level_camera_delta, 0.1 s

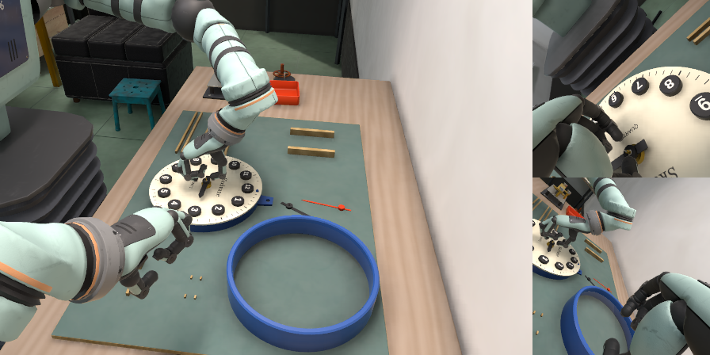R -96 348 301, 18 95 25, 55 -31 78, 17, tips 14 18 90, 14 60 92, 5 37 62. L -102 476 616, 8 100 -1, 100 -8 5, 11, tips 14 -23 91, 15 -56 92, 5 -36 62. Base. Camera 520, 2 60 80, 100 -3 0

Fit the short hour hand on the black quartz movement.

R500500500500500500499t499500500i500501500 L501500501499457503501t500500500i501501500m500500499 B500500500
